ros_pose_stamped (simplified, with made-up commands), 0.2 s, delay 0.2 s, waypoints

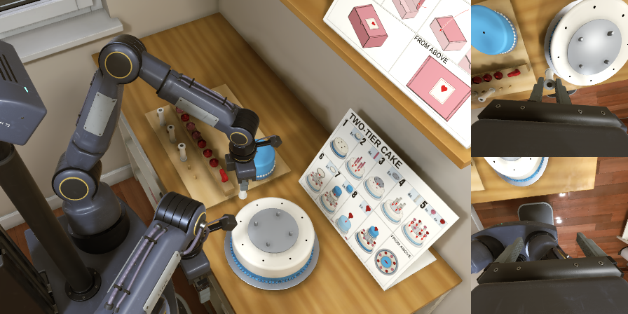R 200 -200 332, 0 0 -100, 0 -100 0, 110. L 452 41 187, 0 0 -100, -30 -95 0, 23. Base. Camera 95 -614 1238, 28 55 -78, 88 -47 -1
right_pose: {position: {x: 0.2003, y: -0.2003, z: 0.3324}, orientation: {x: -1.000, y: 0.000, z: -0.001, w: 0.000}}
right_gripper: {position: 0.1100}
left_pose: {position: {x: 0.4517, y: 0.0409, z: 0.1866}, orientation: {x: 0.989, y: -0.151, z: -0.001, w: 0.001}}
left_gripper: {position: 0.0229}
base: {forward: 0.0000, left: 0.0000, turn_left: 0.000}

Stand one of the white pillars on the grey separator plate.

right_pose: {position: {x: 0.2000, y: -0.1997, z: 0.3326}, orientation: {x: -1.000, y: 0.000, z: 0.000, w: 0.000}}
left_pose: {position: {x: 0.4852, y: -0.0517, z: 0.1972}, orientation: {x: 0.982, y: -0.187, z: 0.004, w: 0.003}}
left_gripper: {position: 0.0000}
base: {forward: 0.0002, left: -0.0003, turn_left: 0.000}
